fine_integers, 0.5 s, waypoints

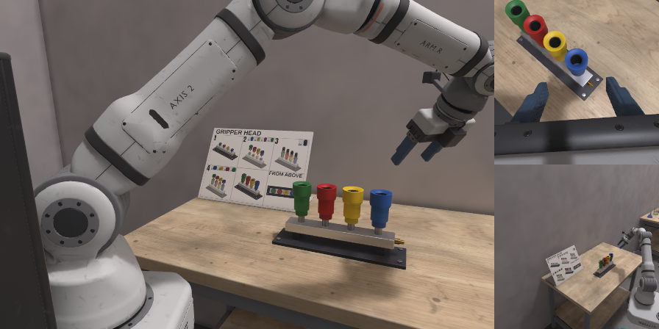R 379 -561 277, 55 26 -79, 44 -90 1, 74. Camera -354 -274 432, 97 10 -23, 10 -100 -2
37937,-56087,27718,-27737,-6430,-9531,7431

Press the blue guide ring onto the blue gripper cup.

37427,-56356,28130,-27714,-6449,-9509,7995
